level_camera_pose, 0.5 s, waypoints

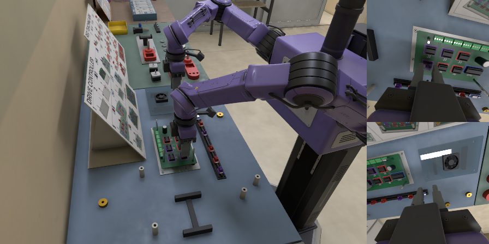R -16 565 883, 0 100 0, -22 0 98, 25. L 20 646 634, 0 100 0, -23 0 97, 24. Base. Camera 696, 2 64 77, 100 -3 0
R496641471500600500478500598025 L505662409500600500477500597024 B500500500

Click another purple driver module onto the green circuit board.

L516647403500600500477500597027
